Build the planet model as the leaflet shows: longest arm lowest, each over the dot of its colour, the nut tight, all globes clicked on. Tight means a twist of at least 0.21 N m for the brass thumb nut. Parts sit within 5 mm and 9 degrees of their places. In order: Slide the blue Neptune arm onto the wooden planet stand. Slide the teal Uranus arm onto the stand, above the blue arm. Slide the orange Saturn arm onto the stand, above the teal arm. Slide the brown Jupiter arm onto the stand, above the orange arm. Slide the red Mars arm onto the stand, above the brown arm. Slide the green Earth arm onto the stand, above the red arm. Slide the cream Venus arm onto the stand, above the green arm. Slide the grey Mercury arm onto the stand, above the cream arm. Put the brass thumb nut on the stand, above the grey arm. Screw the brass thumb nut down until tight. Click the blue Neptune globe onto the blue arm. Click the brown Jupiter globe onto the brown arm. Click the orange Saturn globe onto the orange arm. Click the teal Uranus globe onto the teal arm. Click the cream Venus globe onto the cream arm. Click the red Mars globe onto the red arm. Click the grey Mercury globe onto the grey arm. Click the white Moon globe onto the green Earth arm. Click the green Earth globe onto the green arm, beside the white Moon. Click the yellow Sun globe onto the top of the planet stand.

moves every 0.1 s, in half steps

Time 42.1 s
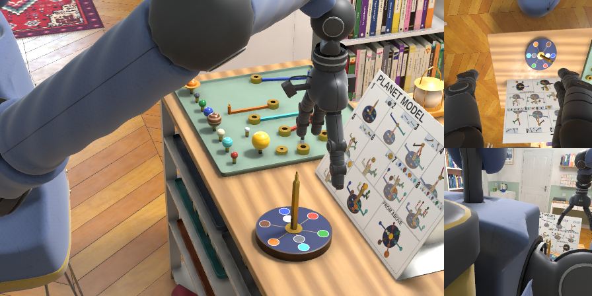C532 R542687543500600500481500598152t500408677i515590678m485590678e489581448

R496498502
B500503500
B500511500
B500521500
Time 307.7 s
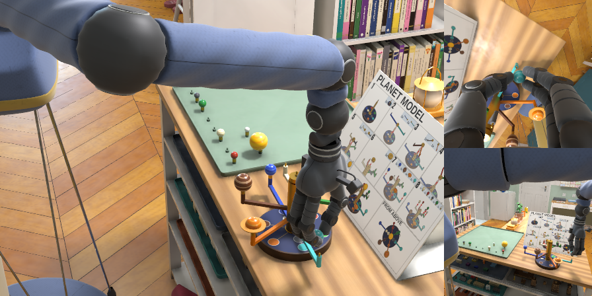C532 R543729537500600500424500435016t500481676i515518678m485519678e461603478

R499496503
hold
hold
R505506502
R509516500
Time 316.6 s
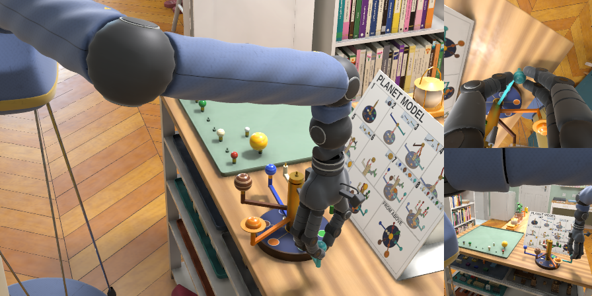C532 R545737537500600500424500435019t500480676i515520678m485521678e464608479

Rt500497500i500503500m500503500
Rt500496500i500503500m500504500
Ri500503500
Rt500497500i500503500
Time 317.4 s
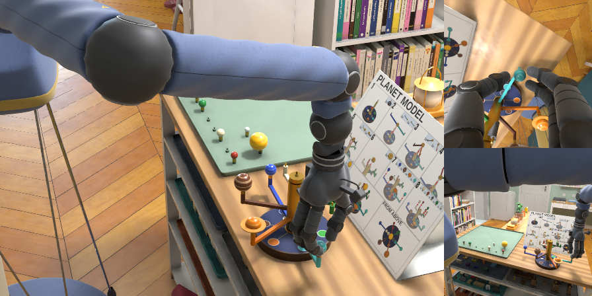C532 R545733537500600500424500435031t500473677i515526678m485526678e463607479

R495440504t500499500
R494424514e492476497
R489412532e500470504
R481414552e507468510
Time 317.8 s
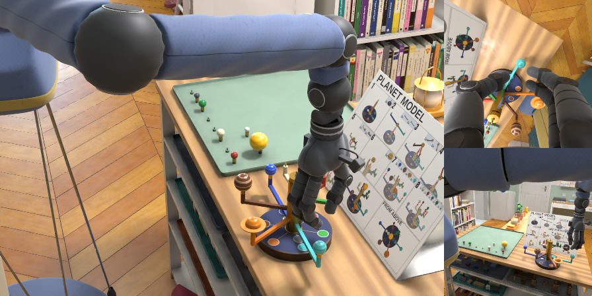C532 R544720540501600500424501435032t500472677i515526678m485526678e461603478

R473428573
R470448588
R465468597
R464480600
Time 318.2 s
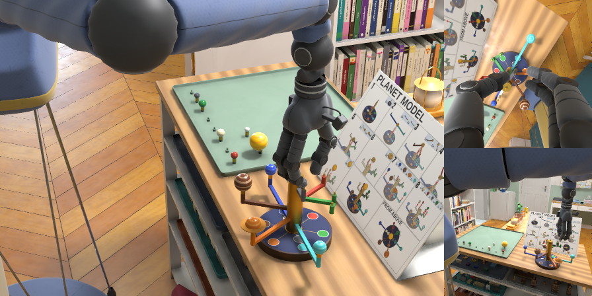C532 R537708560501600500424500435032t500472677i515526678m485526678e465597482

R462490599e542484535
R461496602e543482539
R461496602e544486541
R462496603e550488547
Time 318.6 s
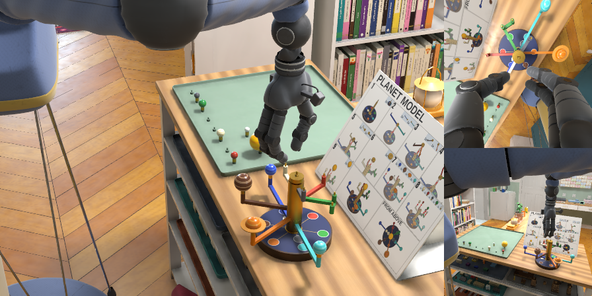C532 R529707582501600499424500435032t500472677i515526678m485526678e475593491

R463496603e550466558
R462498601e550464562
R462496601e549474563
R462498601e550484565
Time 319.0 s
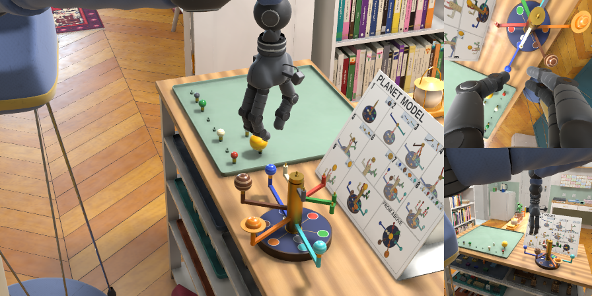C532 R521707604500600499424500435032t500472677i515526678m485526678e487586506

R462498601
R462498599
R462496601e549498572
R462496601e547494577
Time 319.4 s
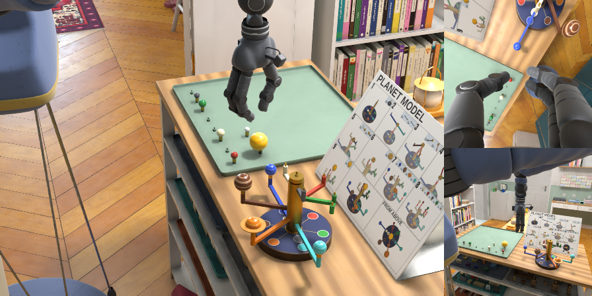C532 R513707625500600499424500435032t500472677i515526678m485526678e499583523

R462498603e546494584
R461500602e543496588
R462498601e539500590
R463504598e537506589
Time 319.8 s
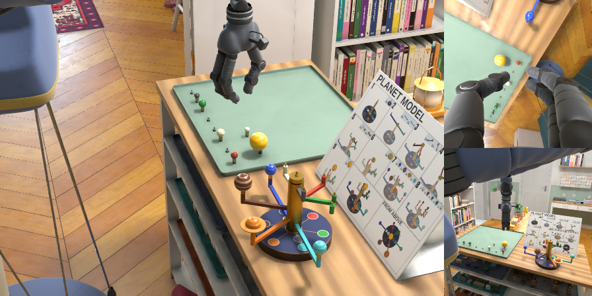C532 R505707647500600499424500435032t500472677i515526678m485526678e508581545

R463516598e536514592
R463530594e534524592
R467546587e533538591
R473564573e530552579
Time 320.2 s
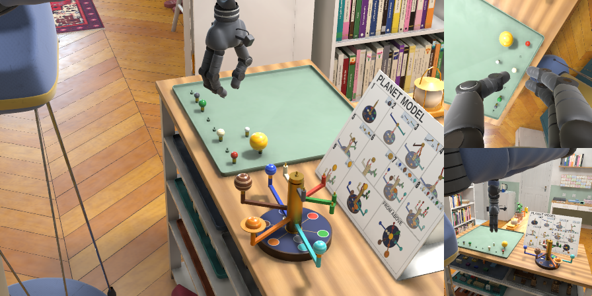C532 R498716666500600499424499435032t500472677i515526678m485526678e516585567

R479580557e525564566
R483592537e521572543
R488592521e516574528
R494580510e512576510
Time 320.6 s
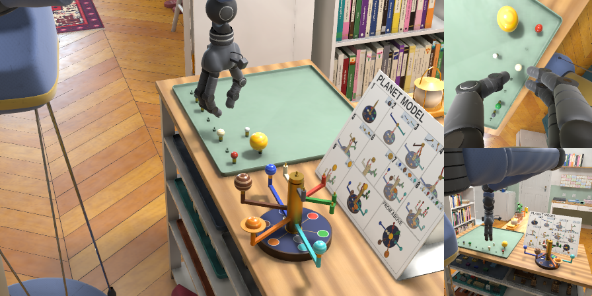C532 R495735673499600499424499435032t500472677i515526678m485526678e521600581

R495560504e508570494
R496536502
hold
R498500501
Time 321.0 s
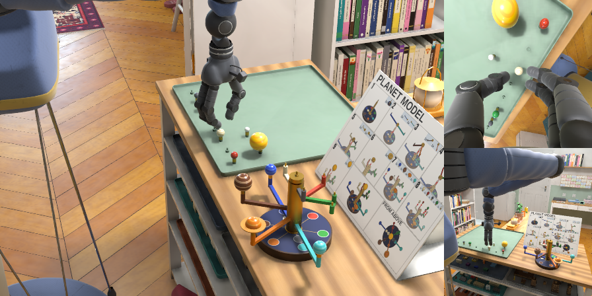C532 R495742674499600500424499435032t500472677i515526678m485526678e522609581

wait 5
R498498501
hold
hold
hold
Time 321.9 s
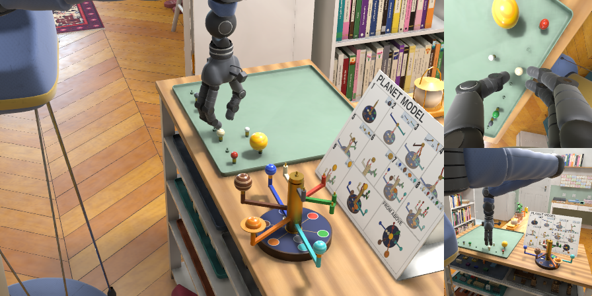C532 R495742673500600500424500435032t500472677i515526678m485526678e522609581

R496508502t500502500i500499500m500498500
R495520503t500505499i500496499m500496499
R496530502t500502500i500499500m500498500
R497536504t500505499i500496499m500496499
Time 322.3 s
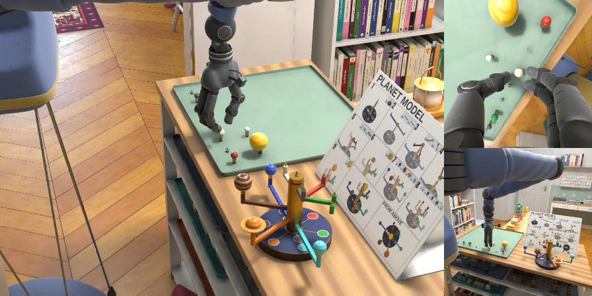C532 R494746673500600500424500435026t500475676i515524678m485524678e522612581

R499530503t500499500i500501500m500501500
R498518501
R496508500t500497501
Ri500501501
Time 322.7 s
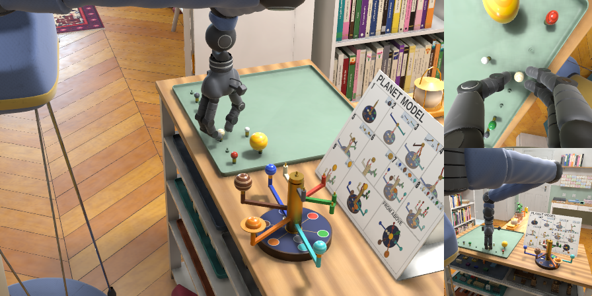C532 R494752674500600500424500435027t500475676i515524677m485524678e522616582

R498498501
hold
Rt500505500i500496500m500497500
Ri500494500m500496501
Rt500506500
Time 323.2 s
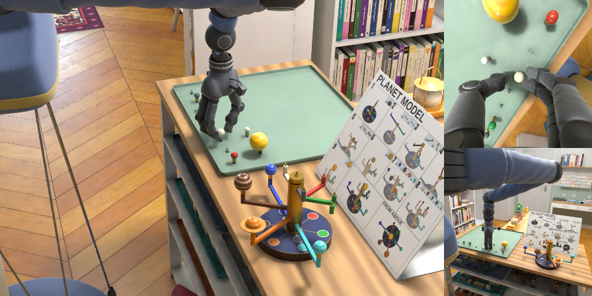C532 R494752674500600500424500435023t500477677i515522678m485523678e522616582

Rt500505500i500495500m500495500
Rt500505500i500494500m500494500
Rt500505500m500494500
Rt500505500i500494500m500494500
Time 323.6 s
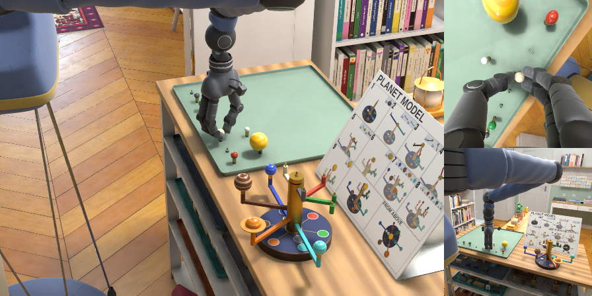C532 R494752674500600500424500435013t500482677i515517679m485518679e522616582

Rt500503499i500498499m500498499
Rt500506497i500496498m500496498
Rt500510496i500494497m500493497
Rt500510496i500493497m500492497
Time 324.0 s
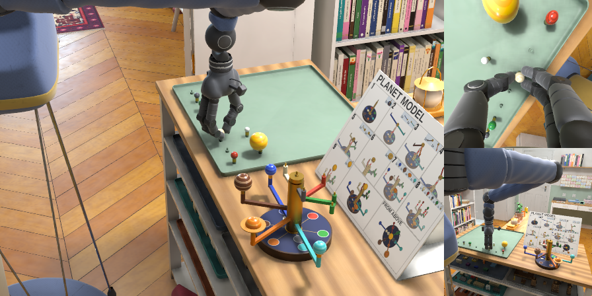C532 R494752674500600500424500435010t500483677i515515678m485517679e522616582

R496492502t500510496i500492497m500491497
R496484502
R498476501
R498470501
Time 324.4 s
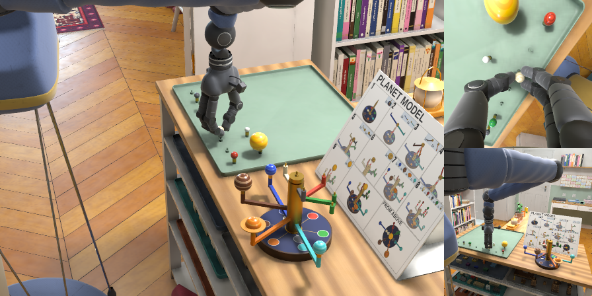C532 R494749673500600500424500435010t500484677i515515678m485517678e522615582

R499470503
R499474503
hold
R496494502
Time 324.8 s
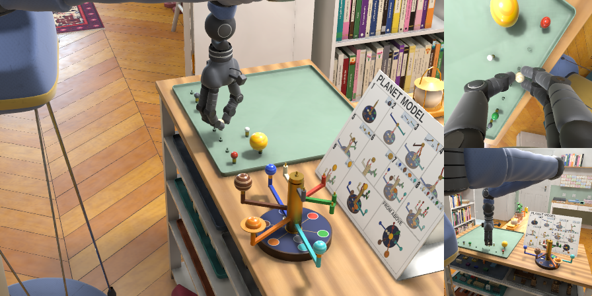C532 R494744674500600500424500435010t500484677i515515678m485517678e522611581

hold
hold
R505492487
R512484470e495484458
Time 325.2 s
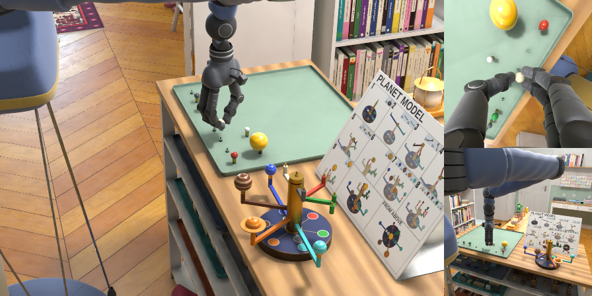C532 R495743671500600500424500435010t500484677i515515678m485517678e522611579

R521476447e490476434
R527470429e484472417
R535464416498500501500
R536462414497500504500
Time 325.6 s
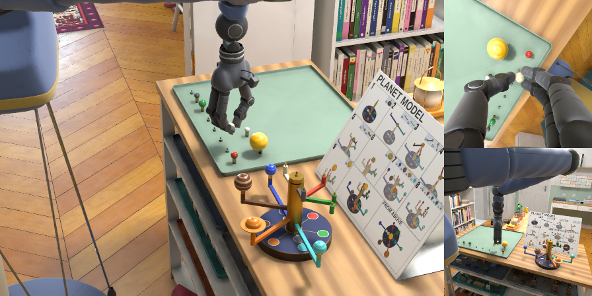C532 R502737655499600500424499435010t500484677i515515678m485517678e519605563

R535462412497500504500
R537462411497500504500e465470406
R537462411e462470414
R535462412496500502500e461474415
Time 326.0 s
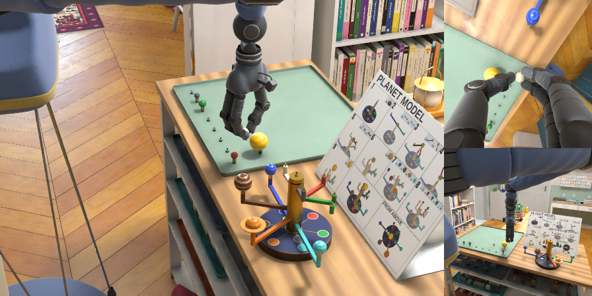C532 R511729636497600499424497435009t500484677i515515678m485517678e511598542

R537462411496500502500e458478414
R537462411e455482417
R537462411496500502500e456480428
R537462411
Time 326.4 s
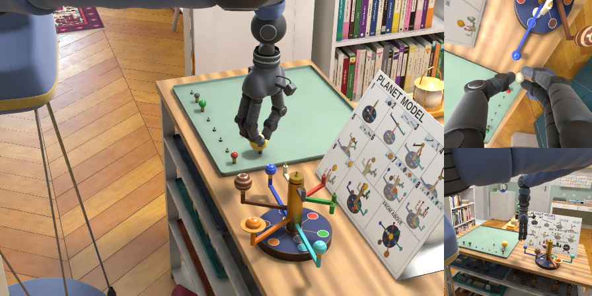C532 R519722616496600497425495435009t500484677i515515678m485517678e502593524

R537462413497500504500
R535462412
R533464417496500502500e459486449
R531466422e462482459
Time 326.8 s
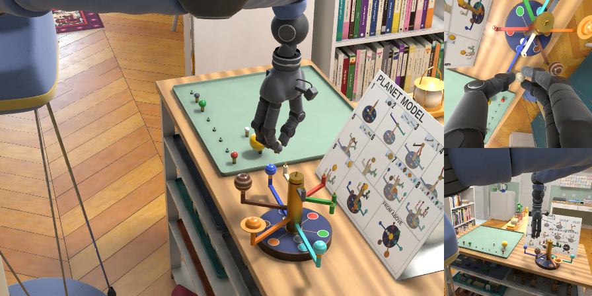C532 R528714597494600497425493435009t500484677i515515678m485517678e491590510

R525472441496500502500e473494468
R515480462e483500479
R506490481
hold
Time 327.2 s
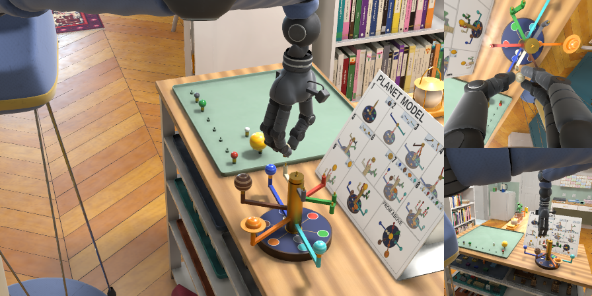C532 R531711589493600496425492435009t500484677i515515678m485517678e487588505

hold
hold
R496496502499500498500
hold
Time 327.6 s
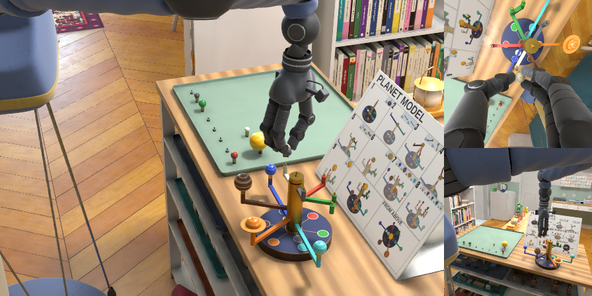C532 R531711589494600495425492435009t500484677i515515678m485517678e487588505

R499502503
R501512506
R501518506
R500518504i500494498m500490496
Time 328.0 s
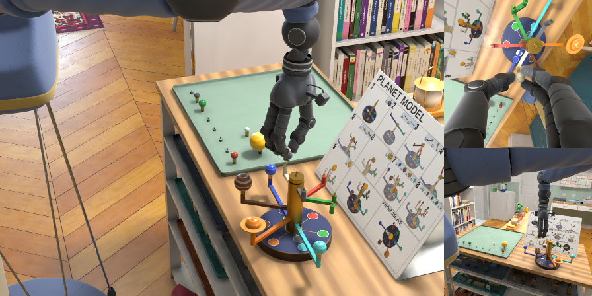C532 R531714590494600495425492435009t500484677i515515678m485517678e488590506

R498516501
R498512501
R496508502
R496502502
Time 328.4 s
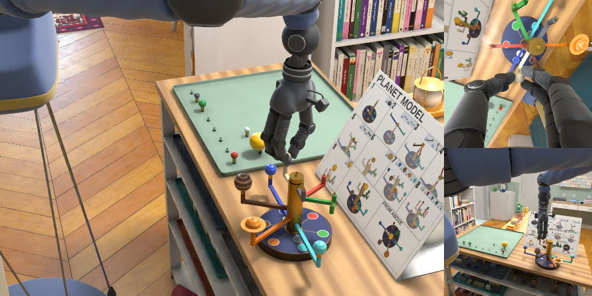C532 R531717590494600495425492435009t500484677i515515678m485516678e489591506

hold
hold
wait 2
R498502501
R498508501
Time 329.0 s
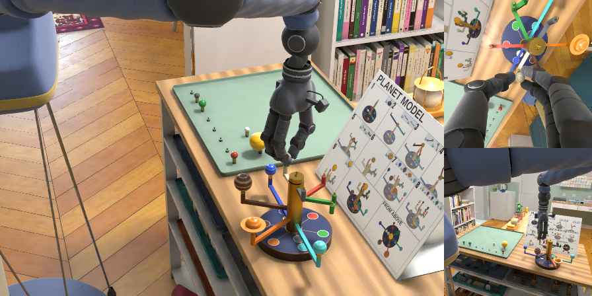C532 R531717590494600495425492435009t500484677i515515678m485516678e489592506

R496512502
R496516502
hold
R498512501i500493498m500492498
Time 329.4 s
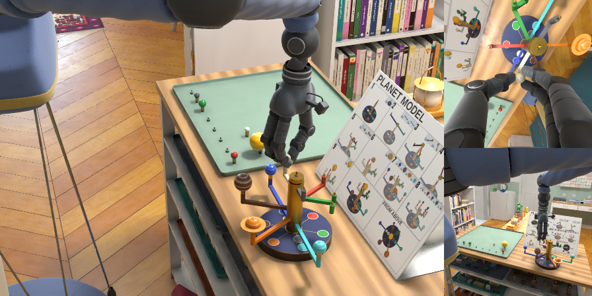C532 R531718590494600495425492435009t500485676i515515678m485517678e489592506

hold
hold
R496500500
R496490500
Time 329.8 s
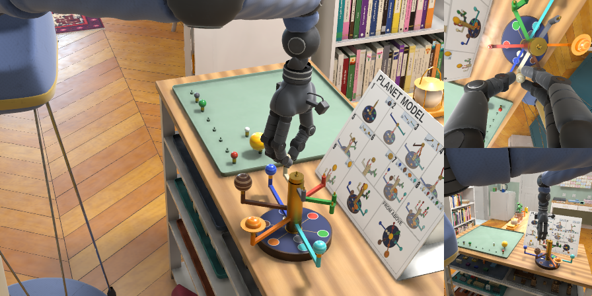C532 R532718590494600495425492435009t500485676i515515678m485517678e489592506

R496490502
hold
hold
Rt500505498i500496498m500496498
Rt500501500i500501500m500501500
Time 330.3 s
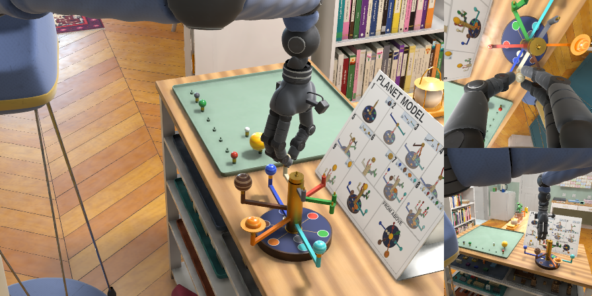C532 R531718590494600495425492435010t500484676i515515678m485517679e489592506

Rt500499500i500502500m500502500
Rt500497500i500503500m500503500
Rt500496500i500504500m500504500
Rt500494500i500507500m500505500
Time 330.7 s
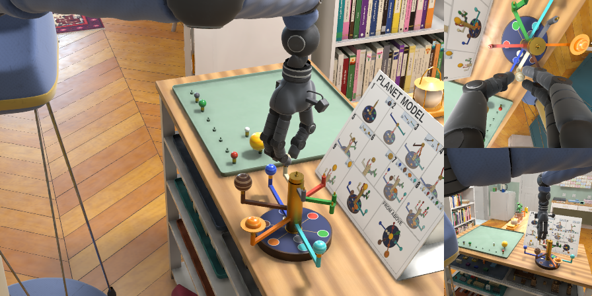C532 R531717590494600495425492435016t500481677i515518678m485520679e489592506

Rt500495500
Ri500503500
Rt500498500
Rm500500499
R496490502
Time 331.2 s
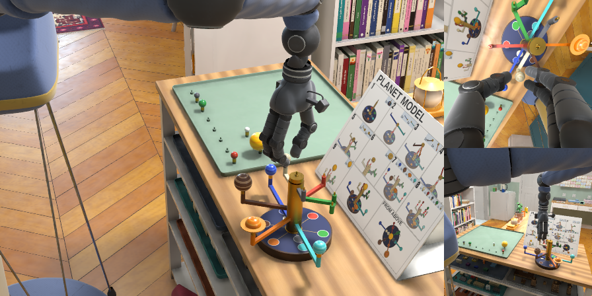C532 R531717590494600495425492435025t500476677i515523679m485524679e489592506

R496478502e495488498
R495466507
R489458519
R479474539500504500500
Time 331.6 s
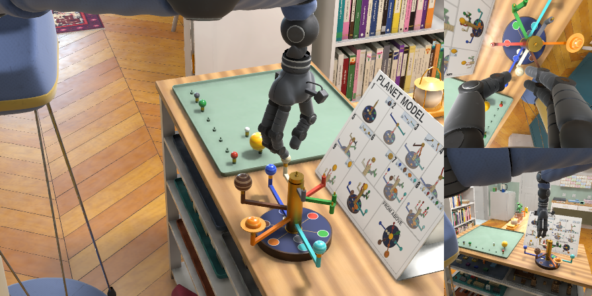C532 R530711592494600495425493435026t500475677i515523679m485523678e488588506

R469506564502510499500
R462532581501514497500e538516541
R458544583501516497500e542520549
R460546582503516496500e539526548
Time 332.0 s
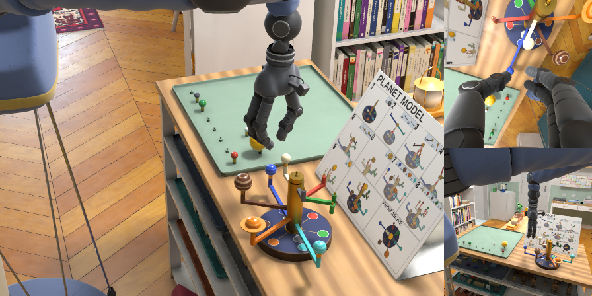C532 R523717607495600496419494442026t500475677i515523679m485523678e496590516

R458548578503516496500
R458548578503516496500
R459548580503514496500
R460550582503514496500e541540560
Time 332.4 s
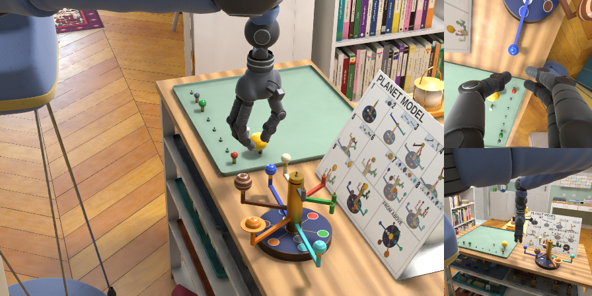C532 R514728624497600498412496452026t500475677i515523679m485523678e505598529

R461550579503516496500e538538564
R459548576503516496500e534540561
R462546572503514496500e531542558
R469536560503510496500
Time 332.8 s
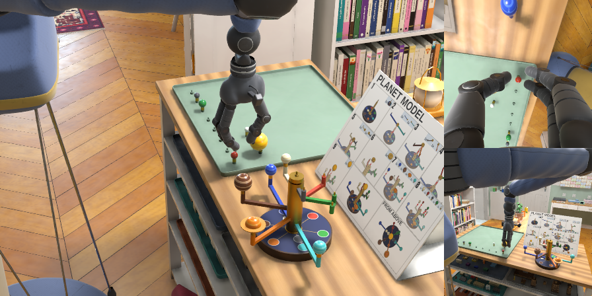C532 R506739640499600499407499462026t500475677i515523679m485523678e513605545

R477526545
R486514527
R492504511
hold
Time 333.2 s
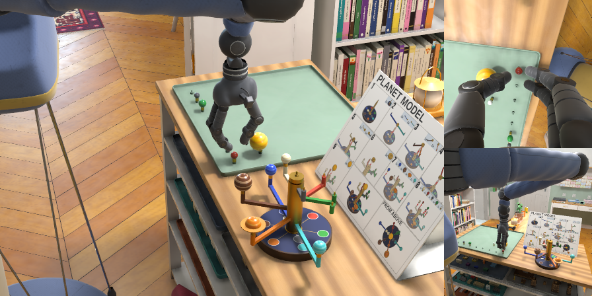C532 R503743646500600500407500464026t500475677i515523679m485523678e516609551

hold
hold
R499508503
R499518503
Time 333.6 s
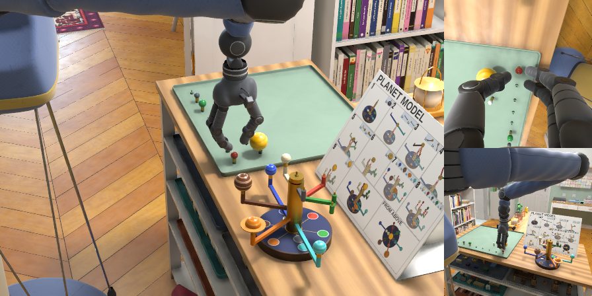C532 R503744647500600500407500464026t500475677i515523679m485523678e516610551

R500528500
R500534500
R496530502
R496518502
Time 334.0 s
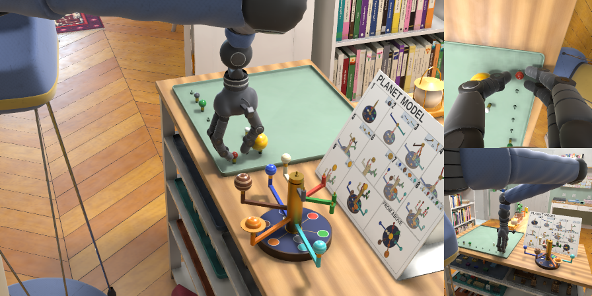C532 R504751647500600500407500464026t500475677i515523679m485523678e516615552

R498508501
hold
hold
R496496502
hold
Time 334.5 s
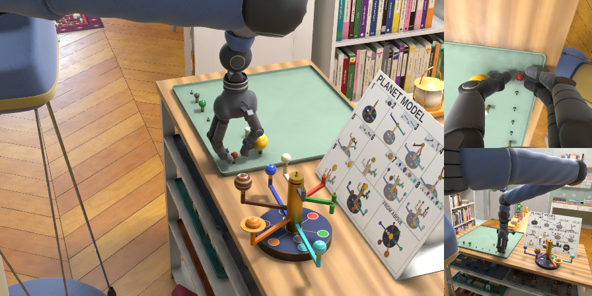C532 R504752646500600500407500464026t500475677i515523679m485523678e516616552

hold
Rt500505500i500494500m500495500
hold
Rt500505500i500494499
Rt500505500i500494499m500495500
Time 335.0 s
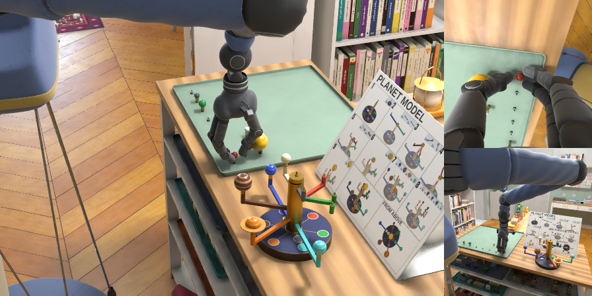C532 R504752646500600500407500464016t500480677i515518678m485519678e516616552

Rt500505500i500494500m500495500
Rt500505500i500495500m500495500
Rt500503500i500495500m500495500
Rt500502499i500498499m500499500
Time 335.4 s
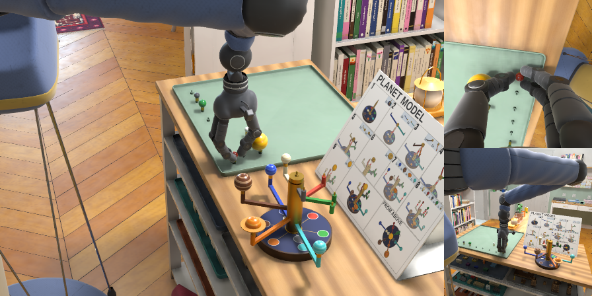C532 R504752646500600500407500464008t500484677i515514679m485515678e516616552

Rt500505497i500496498m500497498
Rt500509496i500494497m500495497
Rt500511496i500492497m500493497
Rt500510496i500493497
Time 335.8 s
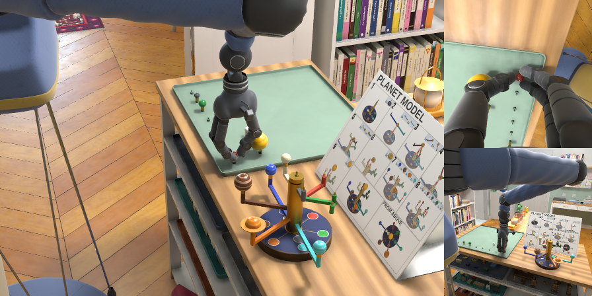C532 R504752646500600500407500464006t500485676i515513678m485514678e516616552

R498494501e499494498
R498488501
R498480501
R499472503
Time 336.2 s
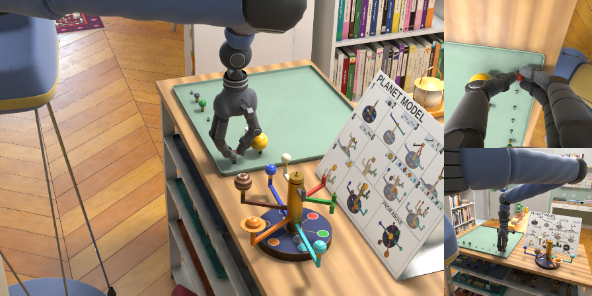C532 R504750646500600500407500464005t500486676i515512678m485514678e516614552

R499470503
R496472502
R496478502
hold
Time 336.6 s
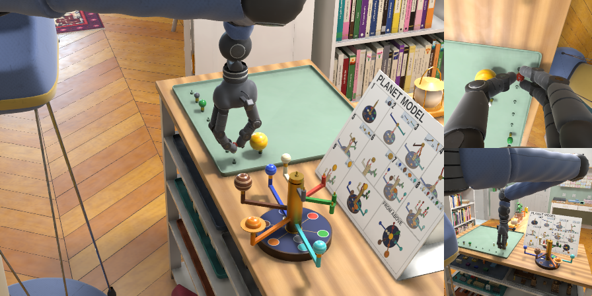C532 R503745646500600500407500464005t500486676i515512678m485514678e516611551

hold
hold
R514492493
R532484484
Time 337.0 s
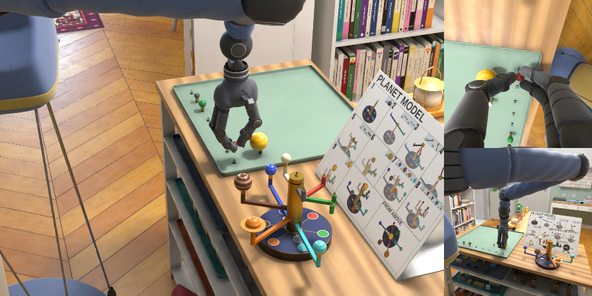C532 R504744646500600500407500464005t500486676i515512678m485514678e516610550

R555476471e485476461
R571470459498500501500
R582464449
R583462442499500503500
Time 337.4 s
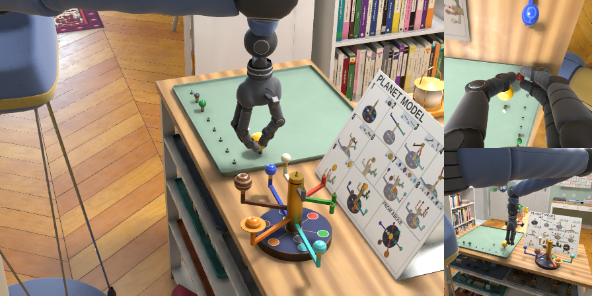C532 R520738637499600499407499464005t500486676i515512678m485514678e512605542

R579460435
R572462429498500501500e474478451
R567460423498500501500e472476451
R561460419e471478454
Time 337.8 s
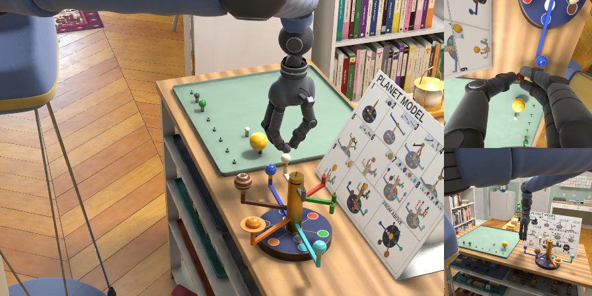C532 R537731622497600499407497464005t500486676i515512678m485514678e506599530

R554460414498500501500e468482449
R547462410496500502500e468486449
R537464411e468486453
R530466416498502501500e468484458
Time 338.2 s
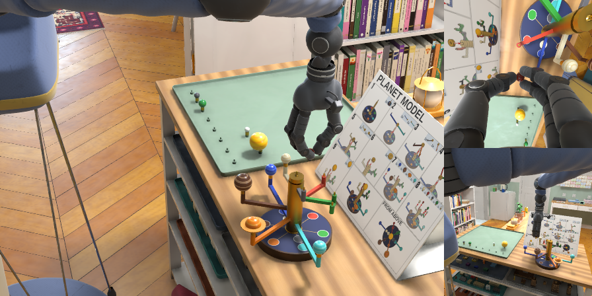C532 R548723602496600499407496464005t500486676i515512678m485514678e499595519

R521472434e475490468
R514480455498500501500
R506490479
R500496496
